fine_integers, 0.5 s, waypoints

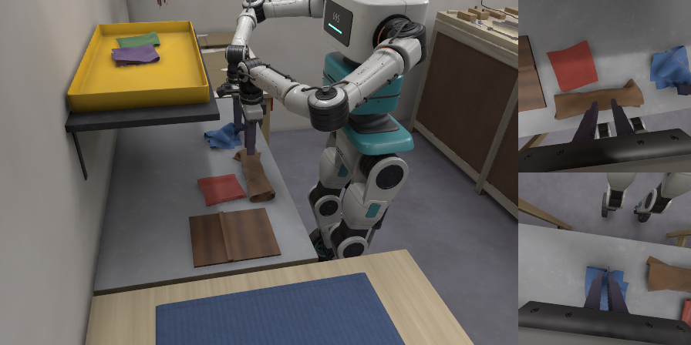R 424 -152 60, 0 0 -100, 2 100 0, 12. L 431 92 101, 0 -7 -100, -1 -100 7, 30. Base. Camera 657 1172 756, -19 -80 -56, -97 22 1
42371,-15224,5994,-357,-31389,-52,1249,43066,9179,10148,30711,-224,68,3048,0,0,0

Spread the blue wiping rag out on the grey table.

42567,-15828,7018,-349,-31358,-604,684,43063,9175,10144,30713,-224,70,3048,0,-2,-3
